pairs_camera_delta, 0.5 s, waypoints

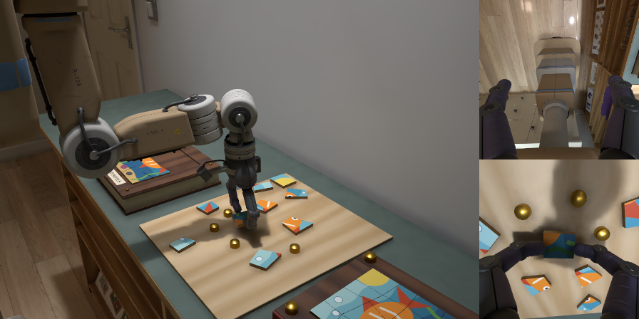R 6 122 933, 3 90 44, -37 -39 84, 33, tips 0 -25 130, 0 24 130. L -629 -131 814, 3 90 44, 84 -26 48, 126, tips 0 75 146, 0 -74 147. Base. Camera 551, -3 -90 -44

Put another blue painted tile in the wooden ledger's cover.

R: position x=-4 y=-6 z=+2 rotation rx=-0.1 ry=-1.4 rz=-0.6 grip=-15 thumb thumb_x=+0 thumb_y=+9 thumb_z=-5 index index_x=+0 index_y=-16 index_z=-7 | L: position x=+0 y=+0 z=+0
